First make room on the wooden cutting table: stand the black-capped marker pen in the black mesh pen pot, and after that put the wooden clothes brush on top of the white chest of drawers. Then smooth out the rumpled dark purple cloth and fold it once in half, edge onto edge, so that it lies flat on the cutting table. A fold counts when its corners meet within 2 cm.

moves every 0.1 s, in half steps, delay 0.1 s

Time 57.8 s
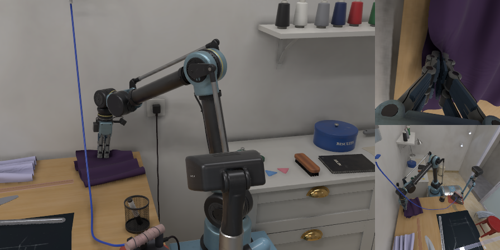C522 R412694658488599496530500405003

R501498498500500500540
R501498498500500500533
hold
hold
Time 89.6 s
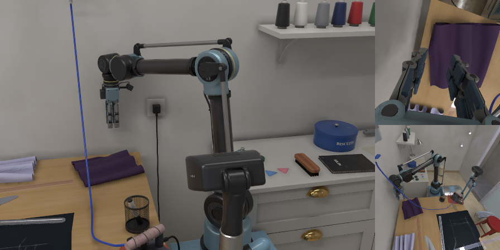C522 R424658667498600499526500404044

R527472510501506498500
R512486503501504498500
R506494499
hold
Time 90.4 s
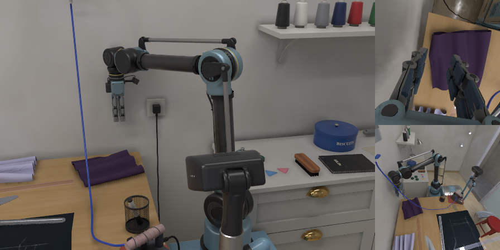C522 R429653669500600500522500402044

hold
hold
hold
hold
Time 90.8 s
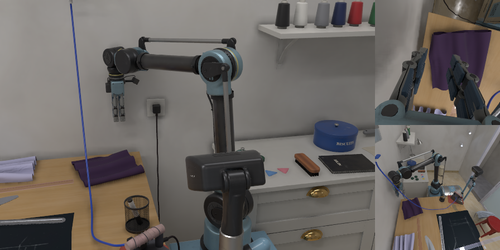C522 R429653669500600500522500402044

done
